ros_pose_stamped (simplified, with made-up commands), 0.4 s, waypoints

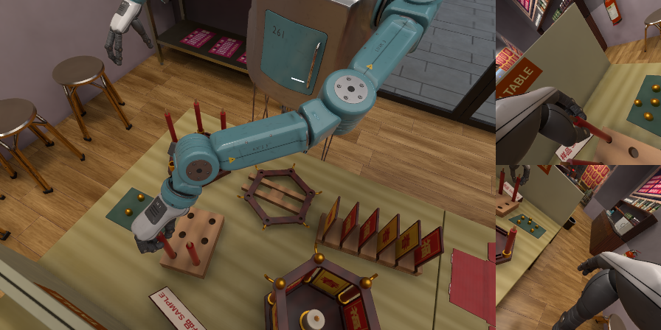R 400 -380 1035, 0 0 -100, 100 0 0, 96, tips 15 -12 123, 24 105 124, 6 106 125. L 705 109 949, 1 0 -100, -99 13 -1, 10, tips 15 -34 124, 24 -61 125, 6 -56 125. Base. Camera 762 377 1500, -47 -38 -80, -66 75 3
right_pose: {position: {x: 0.4001, y: -0.3799, z: 1.0350}, orientation: {x: -0.707, y: -0.707, z: 0.000, w: 0.000}}
right_gripper: {position: 0.0960}
right_thumb: {thumb_x: 0.0151, thumb_y: -0.0120, thumb_z: 0.1231}
right_index: {index_x: 0.0240, index_y: 0.1054, index_z: 0.1243}
right_middle: {middle_x: 0.0062, middle_y: 0.1063, middle_z: 0.1253}
left_pose: {position: {x: 0.7050, y: 0.1087, z: 0.9495}, orientation: {x: -0.659, y: 0.752, z: -0.003, w: 0.004}}
left_gripper: {position: 0.0098}
left_thumb: {thumb_x: 0.0153, thumb_y: -0.0338, thumb_z: 0.1244}
left_index: {index_x: 0.0238, index_y: -0.0608, index_z: 0.1252}
left_middle: {middle_x: 0.0065, middle_y: -0.0563, middle_z: 0.1253}
base: {forward: 0.0000, left: 0.0000, turn_left: 0.000}

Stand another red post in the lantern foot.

right_pose: {position: {x: 0.4001, y: -0.3801, z: 1.0351}, orientation: {x: -0.707, y: -0.707, z: 0.000, w: 0.000}}
right_index: {index_x: 0.0241, index_y: 0.1055, index_z: 0.1243}
right_middle: {middle_x: 0.0061, middle_y: 0.1063, middle_z: 0.1253}
left_pose: {position: {x: 0.6848, y: 0.0857, z: 1.0169}, orientation: {x: -0.656, y: 0.755, z: 0.001, w: 0.002}}
left_gripper: {position: 0.0057}
left_thumb: {thumb_x: 0.0152, thumb_y: -0.0366, thumb_z: 0.1237}
left_index: {index_x: 0.0232, index_y: -0.0595, index_z: 0.1255}
left_middle: {middle_x: 0.0064, middle_y: -0.0553, middle_z: 0.1254}
